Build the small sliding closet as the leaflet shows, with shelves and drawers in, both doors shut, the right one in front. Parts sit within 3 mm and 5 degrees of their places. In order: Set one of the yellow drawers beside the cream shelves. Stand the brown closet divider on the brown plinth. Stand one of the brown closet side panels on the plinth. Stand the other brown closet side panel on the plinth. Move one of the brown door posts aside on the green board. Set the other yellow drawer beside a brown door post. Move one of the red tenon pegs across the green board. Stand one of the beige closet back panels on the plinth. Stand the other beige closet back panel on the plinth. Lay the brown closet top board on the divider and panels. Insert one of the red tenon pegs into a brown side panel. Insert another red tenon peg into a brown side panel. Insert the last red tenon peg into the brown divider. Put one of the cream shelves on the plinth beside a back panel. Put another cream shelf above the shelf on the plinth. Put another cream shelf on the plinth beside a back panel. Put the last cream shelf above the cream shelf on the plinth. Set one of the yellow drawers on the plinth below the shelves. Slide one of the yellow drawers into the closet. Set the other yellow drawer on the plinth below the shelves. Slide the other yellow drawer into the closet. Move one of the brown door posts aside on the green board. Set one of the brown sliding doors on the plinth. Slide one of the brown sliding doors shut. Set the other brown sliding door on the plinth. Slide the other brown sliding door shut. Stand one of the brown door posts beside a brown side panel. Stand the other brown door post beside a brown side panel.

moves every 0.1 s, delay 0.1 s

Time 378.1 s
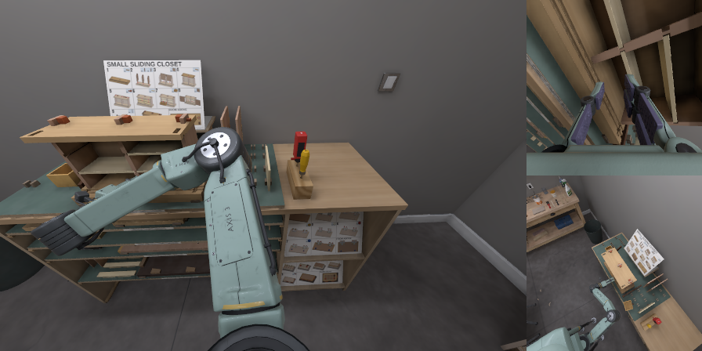C537 R398601362493536593539415536033e484551330

R553497493485504513500e567505505
R552493497484504512500e569515503
R550487504484505511500e567515497
R548482508484505510500e565511490
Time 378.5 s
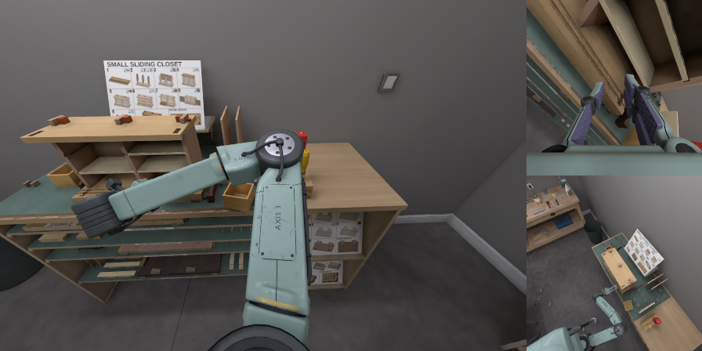C537 R422598361490557582556435552033e513554330

R548477512484506509500e561510486
R547474515483506509500e553508483
R542473516483507508500e540507485
R540471517483508508500
